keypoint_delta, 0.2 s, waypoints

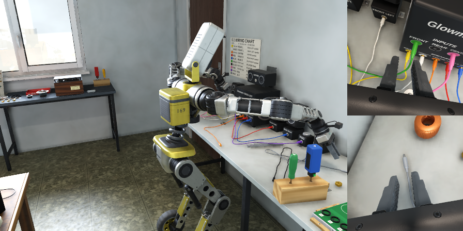R 742 621 1144, 45 82 -35, -61 0 -79, 23. L 376 516 1883, 52 82 23, 41 0 -91, 23. Base. Camera 698, -1 33 95, 100 4 0

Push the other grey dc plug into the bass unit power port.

R519521486500501499500501499 L500500500 B500500500
